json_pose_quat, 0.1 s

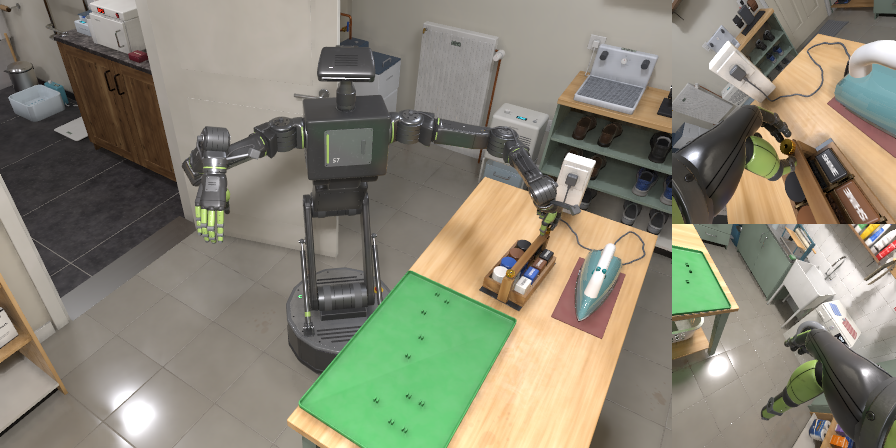R 521 -396 350, 0 0 -100, 99 -16 0, 96, tips 15 -12 123, 21 106 124, 4 106 125, -13 107 122, -28 104 102. L 400 616 129, 2 -2 -100, 62 -78 3, 30, tips 15 -24 124, 24 -70 125, 6 -70 125, -10 -40 66, -21 -39 59. Base. Camera 1633 -233 1256, -76 10 -64, 12 99 0
{"right": {"position": [0.521, -0.396, 0.350], "rotation": [0.002, 0.763, 0.646, -0.001], "gripper": 0.096, "thumb": [0.015, -0.012, 0.123], "index": [0.021, 0.106, 0.124], "middle": [0.004, 0.106, 0.125], "ring": [-0.013, 0.107, 0.122], "little": [-0.028, 0.104, 0.102]}, "left": {"position": [0.400, 0.616, 0.129], "rotation": [0.012, 0.944, 0.331, 0.007], "gripper": 0.030, "thumb": [0.015, -0.024, 0.124], "index": [0.024, -0.070, 0.125], "middle": [0.006, -0.070, 0.125], "ring": [-0.010, -0.040, 0.066], "little": [-0.021, -0.039, 0.059]}, "base": [0.000, 0.000, 0.000]}

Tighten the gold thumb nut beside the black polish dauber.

{"right": {"rotation": [0.001, 0.763, 0.646, 0.000]}, "left": {"position": [0.399, 0.615, 0.129], "rotation": [0.014, 0.932, 0.363, 0.002], "thumb": [0.015, -0.025, 0.124], "middle": [0.006, -0.069, 0.125], "little": [-0.022, -0.039, 0.059]}}
